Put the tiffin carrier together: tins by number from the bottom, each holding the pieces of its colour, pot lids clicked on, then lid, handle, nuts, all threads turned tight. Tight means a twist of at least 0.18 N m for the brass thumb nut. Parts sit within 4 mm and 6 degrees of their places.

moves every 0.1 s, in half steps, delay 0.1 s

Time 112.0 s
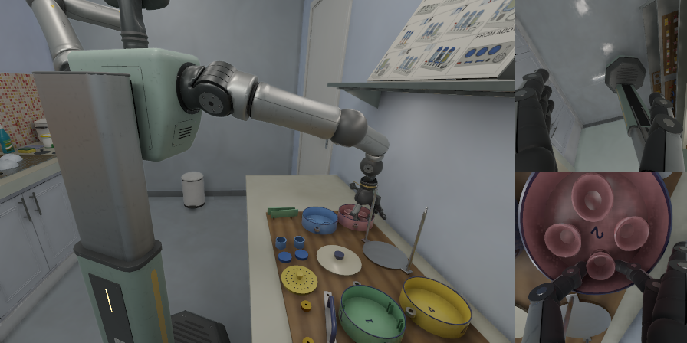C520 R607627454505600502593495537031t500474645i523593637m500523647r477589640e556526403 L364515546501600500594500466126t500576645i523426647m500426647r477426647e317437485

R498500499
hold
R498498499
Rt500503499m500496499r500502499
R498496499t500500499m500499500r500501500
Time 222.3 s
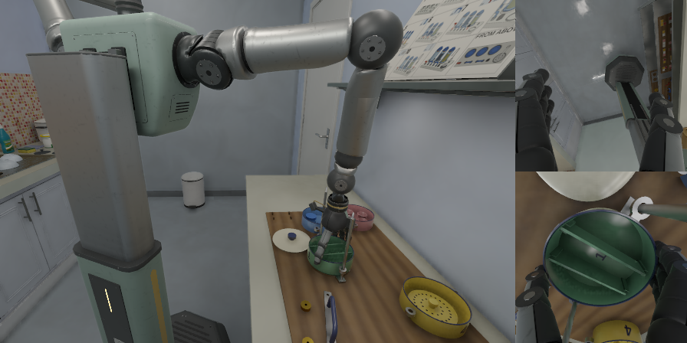C520 R559622403500600499571501570126t500421643i523571645m500576645r477571645e552479376 L364498546501600500594500466126t500576645i523426647m500426647r477426647e317420485

Rt500530508i500480504m500489504r500487503
R498498499t500510504i500494502m500496501r500496501
Rt500499500i500501500m500501500r500501500
R498496499
hold
Rt500501500i500501500m500500501r500501500
R498496499t500499499i500503500m500502499r500503500
R498480499t500496497i500508499m500505497r500508499
R500462500500498500500t500492494i500510496m500508494r500510496
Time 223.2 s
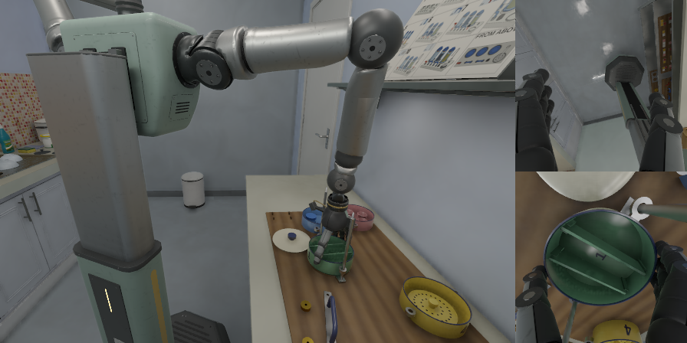C520 R559620404500600499571500570126t500418641i523576645m500579644r477576644e551478375 L364498546501600500594500466126t500576645i523426647m500426647r477426647e317420485

R506438505500490500500t500493495i500509495r500509495
R512418512500478500500t500497498m500504498r500505497e476452471
R522414519500466500500t500500501i500503498m500500499e476458473
R531424533500458500500m500499501
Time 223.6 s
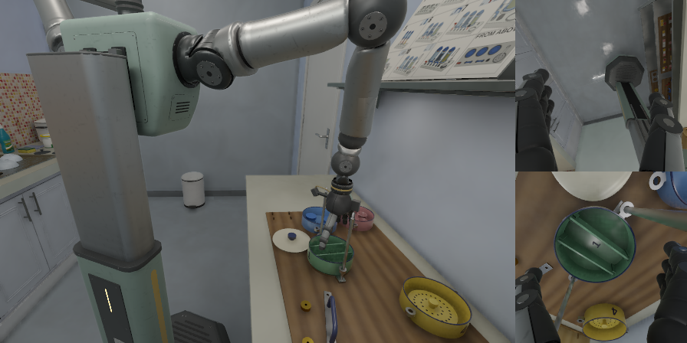C520 R562604406500600500559500580126t500412637i523584640m500586640r477585640e547468369 L364498546501600500594500466126t500576645i523426647m500426647r477426647e317420485

R535444555500456500500
R539468575500458500500
R545496582500460500500t500501500
R551514583500460500500
